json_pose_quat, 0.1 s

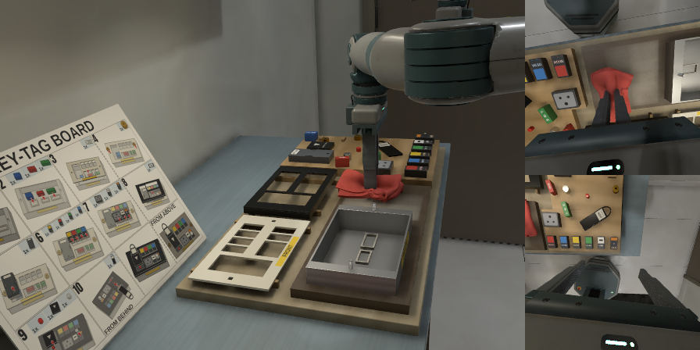R 508 -118 202, 0 0 -100, 0 -100 0, 128. L 594 219 58, -1 0 -100, -13 99 0, 10. Base. Camera 304 1181 469, 46 -81 -36, -88 -46 -7
{"right": {"position": [0.508, -0.118, 0.202], "rotation": [0.000, 1.000, 0.000, 0.000], "gripper": 0.128}, "left": {"position": [0.594, 0.219, 0.058], "rotation": [0.005, 0.064, -0.998, 0.001], "gripper": 0.010}, "base": [0.000, 0.000, 0.000]}

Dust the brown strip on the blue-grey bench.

{"right": {"position": [0.509, -0.119, 0.201]}, "left": {"position": [0.616, 0.244, 0.052], "rotation": [0.002, 0.065, -0.998, 0.000], "gripper": 0.005}}
